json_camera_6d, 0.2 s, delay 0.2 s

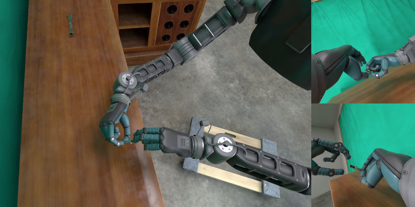R -100 129 580, 28 96 -4, -54 12 -83, 0, tips 17 36 106, 19 51 107, 6 45 63, -10 43 56. L -40 104 554, -89 15 43, 46 40 79, 29, tips 15 -25 124, 24 -69 125, 7 -69 125, -10 -40 66. Base. Camera 1629, 13 -50 -85
{"right": {"position": [-0.100, 0.129, 0.580], "rotation": [0.791, -0.254, -0.556, -0.544, 0.124, -0.830], "gripper": 0.000, "thumb": [0.017, 0.036, 0.106], "index": [0.019, 0.051, 0.107], "middle": [0.006, 0.045, 0.063], "ring": [-0.010, 0.043, 0.056]}, "left": {"position": [-0.040, 0.104, 0.554], "rotation": [0.051, -0.904, 0.424, 0.458, 0.398, 0.795], "gripper": 0.029, "thumb": [0.015, -0.025, 0.124], "index": [0.024, -0.069, 0.125], "middle": [0.007, -0.069, 0.125], "ring": [-0.010, -0.040, 0.066]}, "base": [0.000, 0.000, 0.000]}

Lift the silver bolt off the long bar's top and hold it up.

{"right": {"position": [-0.101, 0.129, 0.580], "rotation": [0.791, -0.254, -0.557, -0.544, 0.125, -0.830], "gripper": 0.000, "thumb": [0.021, 0.054, 0.093], "index": [0.024, 0.031, 0.090], "middle": [0.006, 0.044, 0.063], "ring": [-0.010, 0.043, 0.056]}, "left": {"position": [-0.040, 0.105, 0.554], "rotation": [0.365, -0.350, 0.863, 0.281, 0.925, 0.256], "gripper": 0.029, "thumb": [0.015, -0.024, 0.125], "index": [0.024, -0.068, 0.125], "middle": [0.007, -0.069, 0.125], "ring": [-0.010, -0.040, 0.067]}, "base": [0.000, 0.000, 0.000]}
